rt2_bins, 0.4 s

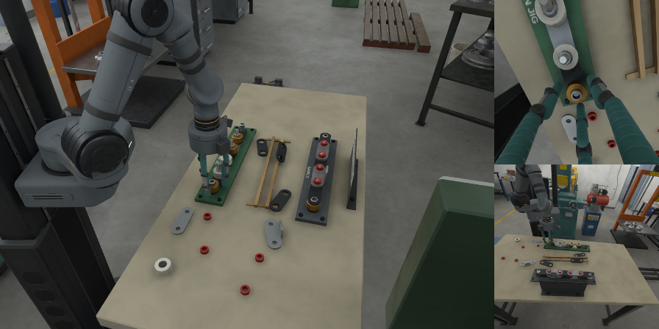R 381 70 894, 0 0 -100, 98 21 0, 53. Base. Camera 489 -710 1581, -1 78 -62, 100 0 -1

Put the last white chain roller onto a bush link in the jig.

0 124 116 153 128 128 128 150 128 128 128
